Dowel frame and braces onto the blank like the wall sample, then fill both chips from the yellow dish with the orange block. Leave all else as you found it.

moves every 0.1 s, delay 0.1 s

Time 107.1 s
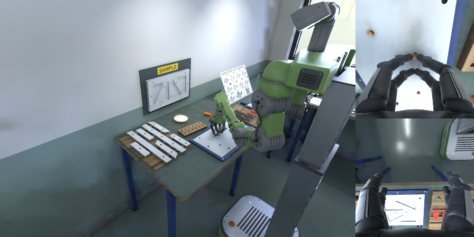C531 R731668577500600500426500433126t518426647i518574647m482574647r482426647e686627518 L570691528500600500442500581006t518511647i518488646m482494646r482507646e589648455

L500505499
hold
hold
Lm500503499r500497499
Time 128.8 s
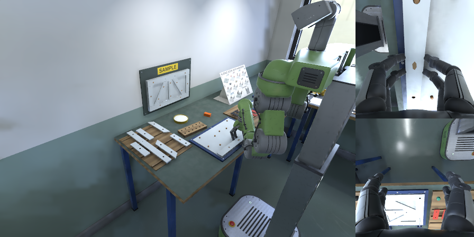C531 R731668577500600500426500433126t518426647i518574647m482574647r482426647e686627519 L603693510500600500433500574037t518526647i518473647m482473646r482526646e596652436

Lt500502500i500499500m500499500r500502500
Lt500503500i500498500m500498500r500503500
Lt500506500i500495500m500495500r500506501
Lt500507500i500496500m500496500r500507501
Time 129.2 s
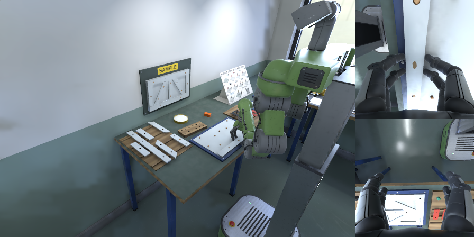C531 R731668577500600500426500433126t518426647i518574647m482574647r482426647e686627519 L603693510500600500433500574043t518529646i518470647m482470646r482528646e596652436

L499501499t500506500r500507501
Lt500501500r500507501
L499501499499500500500r500507501
Lr500507501
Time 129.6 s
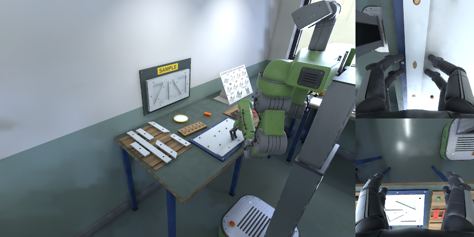C531 R731668577500600500426500433126t518426647i518574647m482574647r482426647e686627519 L603693510500600500433500574049t518534646i518468647m482468646r482531646e596652436

Lt500499500
hold
Lr500506501
L499495499
L499483499r500506502
L499471500r500500501
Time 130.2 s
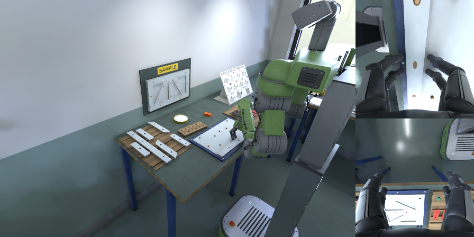C531 R731668577500600500426500433126t518426647i518574647m482574647r482426647e686627519 L603691510500600499433500574048t518533646i518468647m482468646r482537647e596650437

L500466500r500496500
L500472499r500495499
L500485499
hold
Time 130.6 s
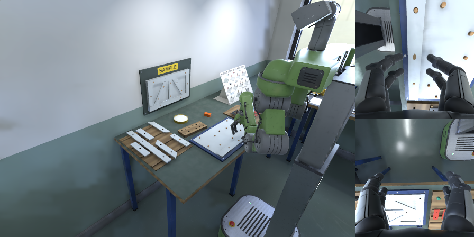C531 R731668577500600500426500433126t518426647i518574647m482574647r482426647e686627519 L603680510500600499433500574048t518533646i518468647m482468646r482534647e596643438

L500500499
hold
B501504497
B504514487
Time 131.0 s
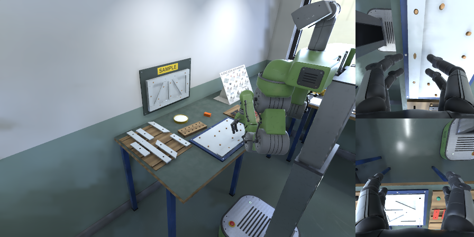C531 R732668577500600500426500433126t518426647i518574647m482574647r482426647e686627518 L603679510500600499433501574048t518533646i518468647m482468646r482533647e596643438

B510528474
B515541461
B519551452
B520556448
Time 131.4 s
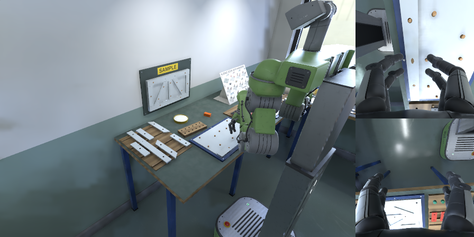C531 R729668561500600500420500441126t518426647i518574647m482574647r482426647e677626507 L595679507500600499441500580048t518533646i518468647m482468646r482533647e580643436

B520555449
B518550454
B514540462
B509526474
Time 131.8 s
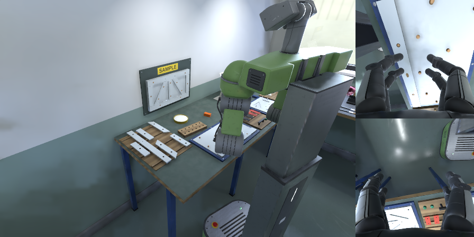C531 R722667541500600500412500452126t518426647i518574647m482574647r482426647e665627495 L581679506500600499452501588048t518533646i518468647m482468646r482533647e559643438

B504511488
hold
hold
hold
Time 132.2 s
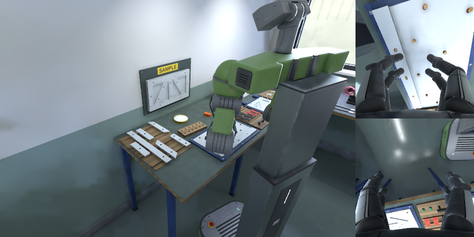C531 R722668538500600500411500454126t518426647i518574647m482574647r482426647e663627493 L581679506500600499454501589048t518533646i518468647m482468646r482533647e556643438

hold
hold
L485500501500495500500
L475501503500489500500e497497498
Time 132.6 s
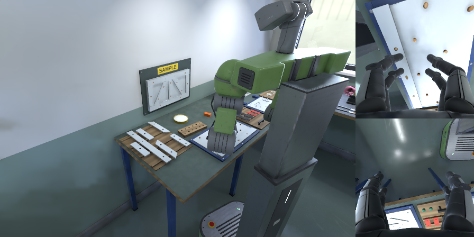C531 R722668538500600500411500454126t518426647i518574647m482574647r482426647e663627493 L579679506500600499452501587048t518533646i518468647m482468646r482533647e556643438

L465501505500485500500
L460501506500483500500
L456501506500481500500
L454501506500481501500
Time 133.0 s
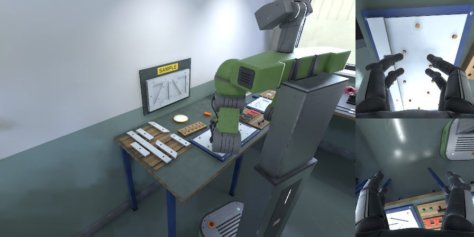C531 R722668538500600500411500454126t518426647i518574647m482574647r482426647e663626493 L563680509501600499432501574048t518533646i518468647m482468646r482533647e554643438

L454502506500481501500
L455502506500481501500
L456501507501481501500
L456501507501481501500
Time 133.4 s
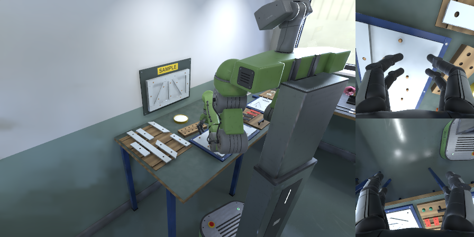C531 R722668538500600500411500454126t518426647i518574647m482574647r482426647e663626493 L545681513501600499415501552048t518533646i518468647m482468646r482533647e552643441

L455501506500481501500
L455501506500481501500
L455501505500481501500
L455501503500481501500
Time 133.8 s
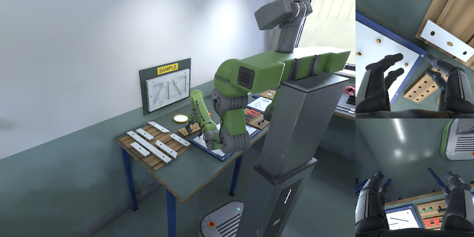C531 R722668538500600500411500454126t518426647i518574647m482574647r482426647e663626493 L526681516501600499404501527048t518533646i518468647m482468646r482533647e548644447

L455500501500481501500
L455500499501481501500
L455500497501481501500
L455501494500481501500
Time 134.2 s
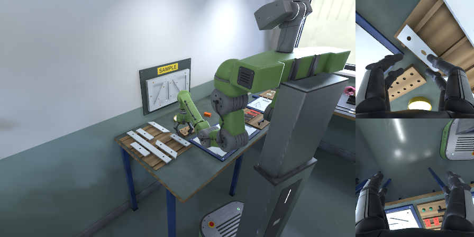C531 R722668539500600500411500454126t518426647i518574647m482574647r482426647e663626493 L508682516501600499400501500048t518533646i518468647m482468646r482533647e541644452

L456500491500481501500
L456500489501481501500
L457499487501481501500
L457499486500481501500
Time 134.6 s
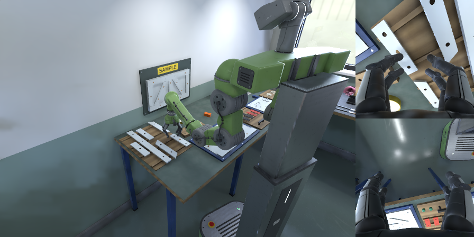C531 R722668539500600500411500454126t518426647i518574647m482574647r482426647e663626493 L489682513501600500404501473048t518533646i518468647m482468646r482533647e533644455

L457500484500481501500
L458501484500481501500
L458501484500481501500
L458502484500482501500
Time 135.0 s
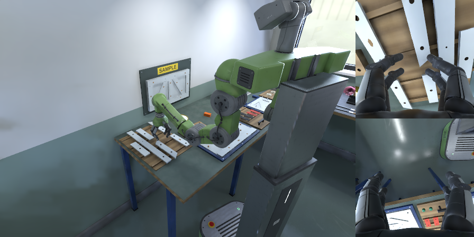C531 R722668538500600500411500454126t518426647i518574647m482574647r482426647e663626493 L471683507501600500415501448048t518533646i518468647m482468646r482533647e524644457

L458504484501482501500
L460508485501483501500
L467511487500489501500
L476513490
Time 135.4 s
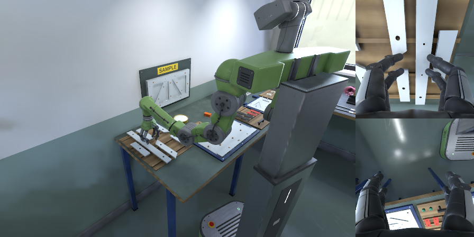C531 R722668538500600500411500454126t518426647i518574647m482574647r482426647e663626493 L455686502501600500429501430048t518533646i518468647m482468646r482533647e515644458

L487509494
hold
hold
hold
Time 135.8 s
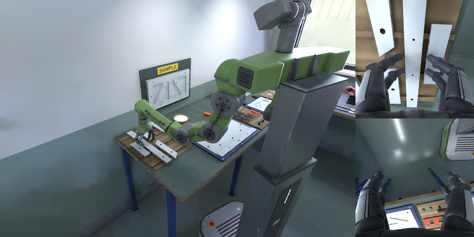C531 R722668538500600500411500454126t518426647i518574647m482574647r482426647e663626493 L452688500500600500429500430048t518533646i518468647m482468646r482533647e513644458

Le502483499
hold
L501500500
hold
hold
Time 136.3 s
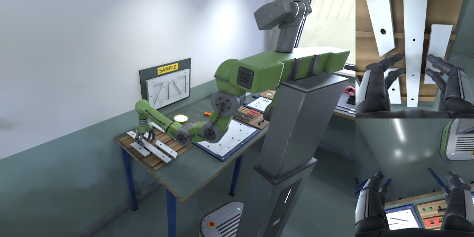C531 R722668538500600500411500454126t518426647i518574647m482574647r482426647e663626493 L452688500500600500429500430048t518533646i518468647m482468646r482533647e513644458

hold
L504503500
L506508501500501499500e502509500
L505512501e502509500
L502511501
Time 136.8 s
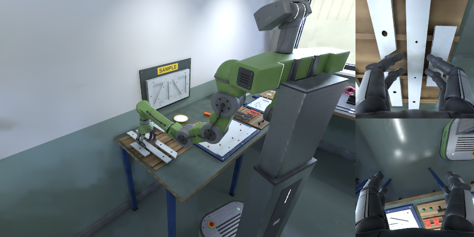C531 R722668538500600500411500454126t518426647i518574647m482574647r482426647e663627493 L454692501501600500428500430048t518533646i518468647m482468646r482533647e514647458

L501506500
hold
hold
L500500499
Lt500498500i500503500m500503500r500497500
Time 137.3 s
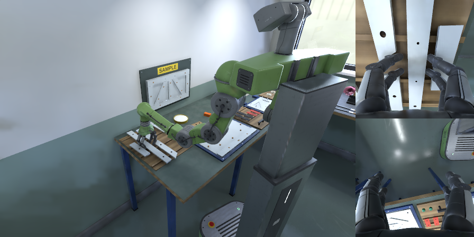C531 R722668538500600500411500454126t518426647i518574647m482574647r482426647e663627493 L454693501501600500428500431048t518533646i518468647m482468646r482533647e514647458

Lt500495500i500505500m500505500r500495500
Li500505500
Lt500495500i500505500m500505500r500495500
Lt500495500i500505500m500505500r500495500
Lt500499500i500505500m500505500r500495500
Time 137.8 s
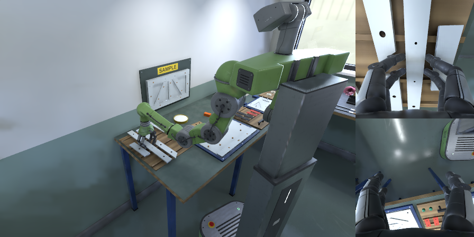C531 R722668538500600500411500454126t518426647i518574647m482574647r482426647e663627494 L454693501501600500428500430037t518527647i518474647m482473647r482527647e514647458

Lt500497499i500506498m500505499r500494499
Lt500489497i500516495m500515495r500484495
Lt500482494i500525491m500524491r500475491
Lt500481494i500526490m500526490r500473490
L500497499
L500488499i500526490
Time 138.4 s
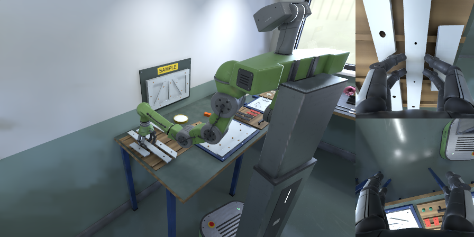C531 R722668538500600500411500454126t518426647i518574647m482574647r482426647e663627494 L454693501501600500428500431034t518525646i518475646m482475646r482525646e514647458

L503478500500501500500
L514474505500506500500
L528477511500513500500
L539485515500517500500
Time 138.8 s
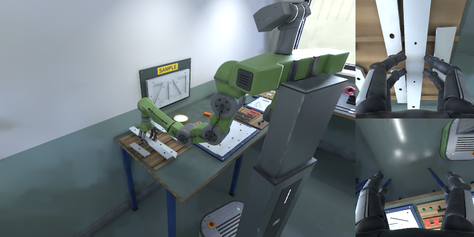C531 R722668538500600500411500454126t518426647i518574647m482574647r482426647e663627493 L459684503500600500422500437034t518525646i518475646m482475646r482525646e517645458

L545494518500519500500
L547499519500519499500
L547499519500519499500
L547499518500519499500
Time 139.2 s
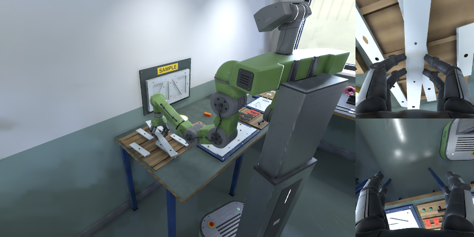C531 R722668538500600500411500454126t518426647i518574647m482574647r482426647e663627494 L478682511500600500408500460034t518525646i518475646m482475646r482525646e527645458

L547500518500519499500
L547499518500519499500
L547499519500519500500
L546499518500519500500
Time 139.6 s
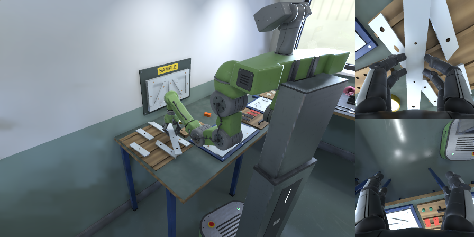C531 R722668538500600500411500454126t518426647i518574647m482574647r482426647e663627494 L498682519500600500401500486034t518525646i518475646m482475646r482525646e536646457

L546499518500519499500
L546499518501519499500
L546499518501519499500
L546499518500519499500
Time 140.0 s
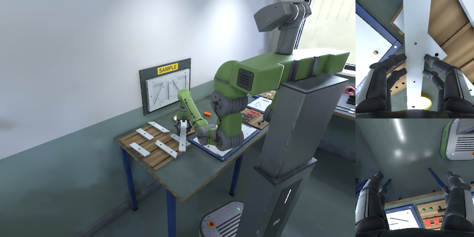C531 R722668539500600500411500454126t518426647i518574647m482574647r482426647e663627494 L517682526500600500401500514034t518525646i518475646m482475646r482525646e542646458

L546499518500519499500
L546498518501519499500
L546498518501519499500
L546498518500518499500
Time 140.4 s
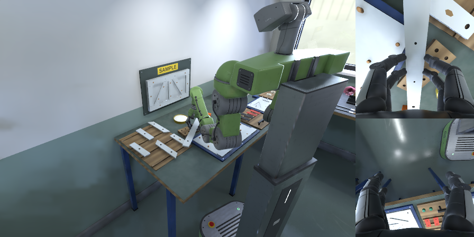C531 R722668539500600500411500454126t518426647i518574647m482574647r482426647e663627494 L536682534500600500408500540034t518525646i518475646m482475646r482525646e548645462

L546499518500518500500
L546500518501519500500
L546502518501519499500
L544505517501518499500
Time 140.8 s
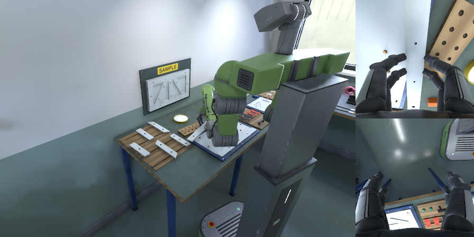C531 R722668539500600500411500454126t518426647i518574647m482574647r482426647e663627493 L556683542500600499422500563034t518525646i518475646m482475646r482525646e554644469

L541510516501515499500
L530515511501509499500
L517518506
L506513502
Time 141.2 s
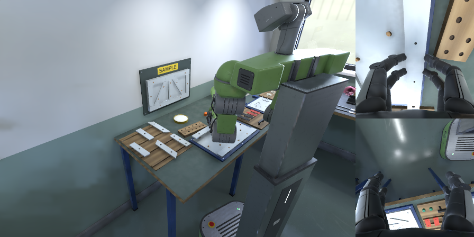C531 R722668539500600500411500454126t518426647i518574647m482574647r482426647e663627493 L569689547500600499432501574034t518525646i518475646m482475646r482525646e559645473

L501504500
hold
hold
hold
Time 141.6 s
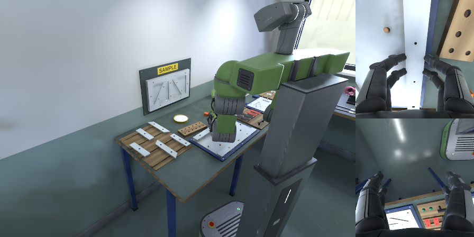C531 R722668538500600500411500454126t518426647i518574647m482574647r482426647e663627493 L569690547500600500432500573034t518525646i518475646m482475646r482525646e559646473

hold
hold
L498499498
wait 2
L500499499
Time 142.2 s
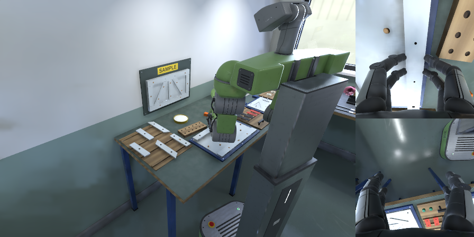C531 R722668538500600500411500454126t518426647i518574647m482574647r482426647e663627493 L569690547500600500432500573034t518525646i518475646m482475646r482525646e559646473

hold
L500500499500501500500
L501501499
L501503499500501501500
L501504499
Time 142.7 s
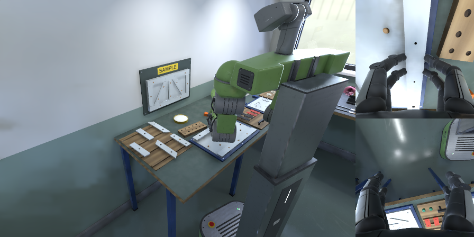C531 R722668539500600500411500454126t518426647i518574647m482574647r482426647e663627493 L569691547500600500433500574034t518525646i518475646m482475646r482525646e559646473

L500505499
L499504499
L499503499
L499503499
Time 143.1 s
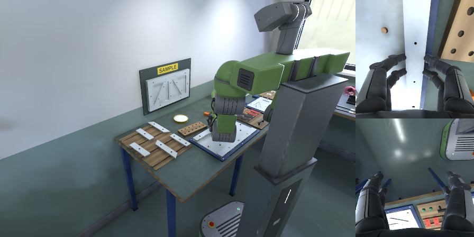C531 R722668538500600500411500454126t518426647i518574647m482574647r482426647e663627493 L570692547499600500433500574034t518525646i518475646m482475646r482525646e559647473

hold
L499499499
hold
L500500500
hold
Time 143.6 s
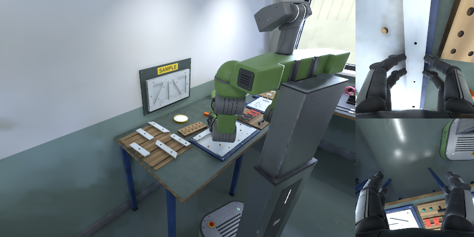C531 R722668539500600500411500454126t518426647i518574647m482574647r482426647e663627493 L569692547499600500433500574034t518525646i518475646m482475646r482525646e559647473

hold
hold
hold
L499498499
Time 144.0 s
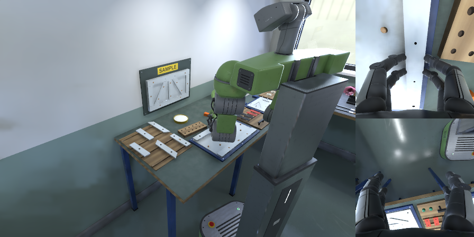C531 R722668538500600500411500454126t518426647i518574647m482574647r482426647e663627493 L570692547499600500433500574034t518525646i518475646m482475646r482525646e559647473

L499497498
L499497497
L498499496
L498500497
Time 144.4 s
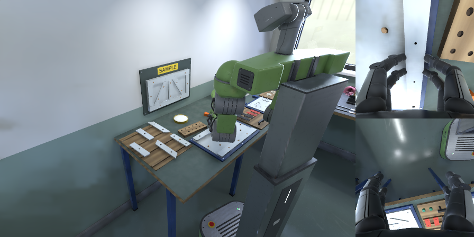C531 R722668539500600500411500454126t518426647i518574647m482574647r482426647e663627493 L569692547500600500433500574034t518525646i518475646m482475646r482525646e559647472

L499501498
L500502499
L500503499
hold
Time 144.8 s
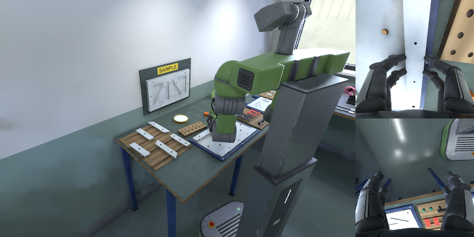C531 R722668538500600500411500454126t518426647i518574647m482574647r482426647e663627493 L569692547499600500433500574034t518525646i518475646m482475646r482525646e559647472

L499501498500500499500
hold
hold
hold
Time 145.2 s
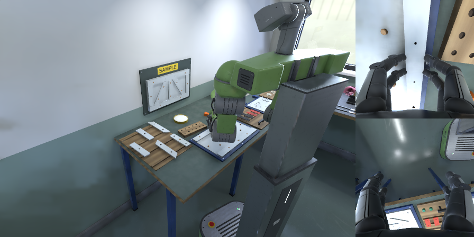C531 R722668539500600500411500454126t518426647i518574647m482574647r482426647e663627493 L569693547500600500433500574034t518525646i518475646m482475646r482525646e559647472

hold
L500498499
hold
L501498500
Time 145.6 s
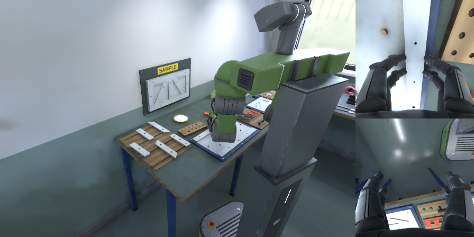C531 R722668539500600500411500454126t518426647i518574647m482574647r482426647e663627493 L569693547500600500433500574034t518525646i518475646m482475646r482525646e559647472

L503498501500500501500
L502499501
hold
L500501500
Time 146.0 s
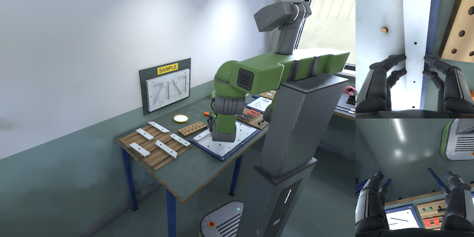C531 R722668539500600500411500454126t518426647i518574647m482574647r482426647e663627493 L570692547499600500433500574034t518525646i518475646m482475646r482525646e559647473

L500502500
hold
hold
hold
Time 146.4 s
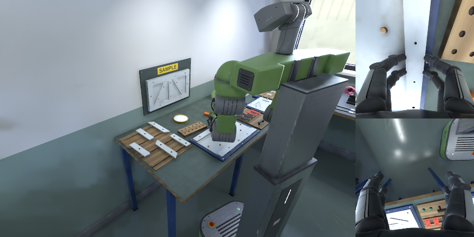C531 R722668538500600500411500454126t518426647i518574647m482574647r482426647e663627493 L570693547499600500433500574034t518525646i518475646m482475646r482525646e559647473

L501501499
L501502499
L500502500
hold
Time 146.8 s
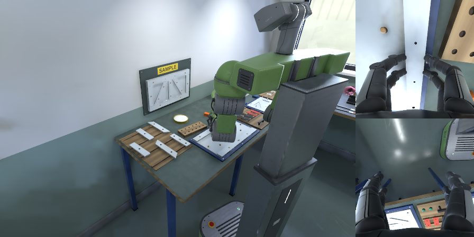C531 R722668538500600500411500454126t518426647i518574647m482574647r482426647e663627494 L570693547499600500433500574034t518525646i518475646m482475646r482525646e559647473

L499503499
hold
L499502499
L499502499500500500500
L499501498
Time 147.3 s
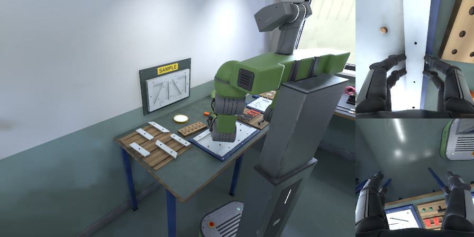C531 R722668538500600500411500454126t518426647i518574647m482574647r482426647e663627493 L570693547500600500433500574034t518525646i518475646m482475646r482525646e559647473

L500500498
L499500499
L499499499
L498499499
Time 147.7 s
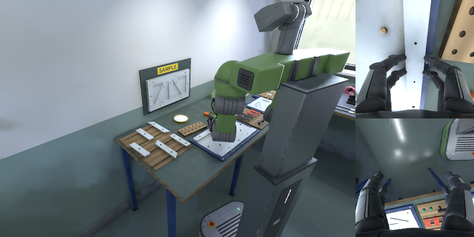C531 R722668539500600500411500454126t518426647i518574647m482574647r482426647e663627493 L569693547500600499433500574034t518525646i518475646m482475646r482525646e559647473

L499500499
L500502499
hold
L500503499
